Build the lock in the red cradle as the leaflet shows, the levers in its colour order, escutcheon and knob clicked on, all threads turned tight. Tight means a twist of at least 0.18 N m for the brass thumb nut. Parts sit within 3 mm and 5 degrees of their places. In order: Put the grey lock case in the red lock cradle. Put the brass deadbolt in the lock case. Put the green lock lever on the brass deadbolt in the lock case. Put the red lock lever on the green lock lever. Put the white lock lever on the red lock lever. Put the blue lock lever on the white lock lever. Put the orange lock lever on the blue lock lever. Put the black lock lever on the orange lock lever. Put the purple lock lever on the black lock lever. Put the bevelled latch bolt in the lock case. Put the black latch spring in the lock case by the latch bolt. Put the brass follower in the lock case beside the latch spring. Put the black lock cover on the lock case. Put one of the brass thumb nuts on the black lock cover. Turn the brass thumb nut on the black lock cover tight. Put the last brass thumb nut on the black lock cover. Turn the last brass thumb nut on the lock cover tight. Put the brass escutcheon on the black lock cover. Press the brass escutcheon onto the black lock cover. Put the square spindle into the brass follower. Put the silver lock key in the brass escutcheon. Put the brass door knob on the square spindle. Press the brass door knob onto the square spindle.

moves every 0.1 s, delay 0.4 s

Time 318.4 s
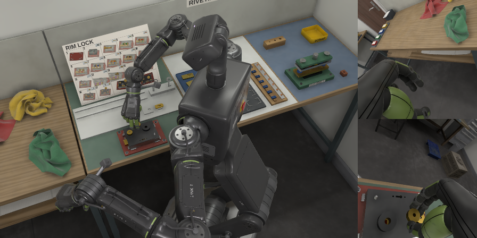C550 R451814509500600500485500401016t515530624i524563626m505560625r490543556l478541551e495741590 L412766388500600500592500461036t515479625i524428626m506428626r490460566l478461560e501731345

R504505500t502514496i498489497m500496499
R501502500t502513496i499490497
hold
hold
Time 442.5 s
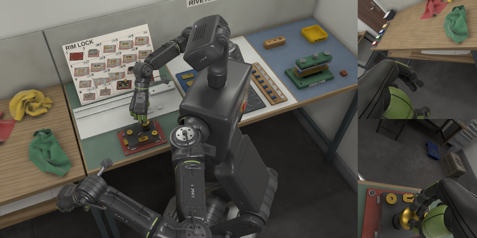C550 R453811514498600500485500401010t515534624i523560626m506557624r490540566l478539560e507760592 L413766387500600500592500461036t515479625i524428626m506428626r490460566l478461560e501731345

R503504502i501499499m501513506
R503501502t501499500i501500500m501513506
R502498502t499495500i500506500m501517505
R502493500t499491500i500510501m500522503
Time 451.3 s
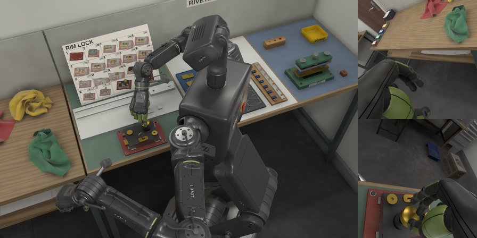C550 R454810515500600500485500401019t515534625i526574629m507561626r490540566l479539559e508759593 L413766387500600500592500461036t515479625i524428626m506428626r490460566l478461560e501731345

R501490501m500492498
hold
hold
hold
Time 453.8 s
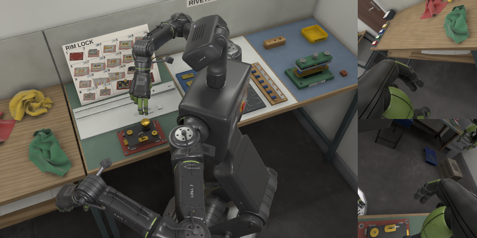C550 R460771500500600501485501401070t515504625i524589626m507589626r490540566l479539559e495740589 L413766388500600500592500461036t515479625i524428626m506428626r490460566l478461560e501731345

hold
R502499501
hold
hold
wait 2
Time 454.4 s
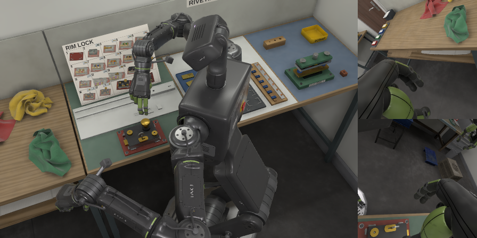C550 R459771501500600501485501401070t515504625i524589626m507589626r490540566l479539559e495740589 L412766388500600500592500461036t515479625i524428626m506428626r490460566l478461560e501731345

hold
hold
hold
hold
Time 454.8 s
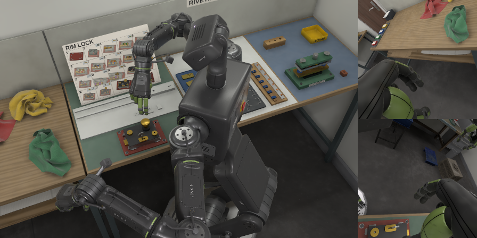C550 R460771501500600501485501401070t515504625i524589626m507589626r490540566l479539559e495740589 L412766388500600500592500461036t515479625i524428626m506428626r490460566l478461560e501731345

hold
hold
hold
hold
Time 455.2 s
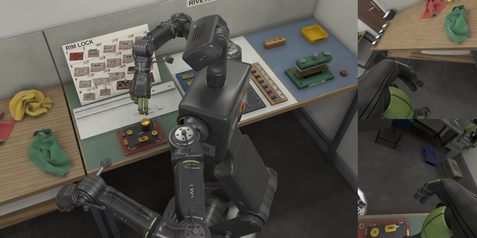C550 R460771501500600501485501401070t515504625i524589626m507589626r490540566l479539559e495740589 L412766388500600500592500461036t515479625i524428626m506428626r490460566l478461560e501731345

done
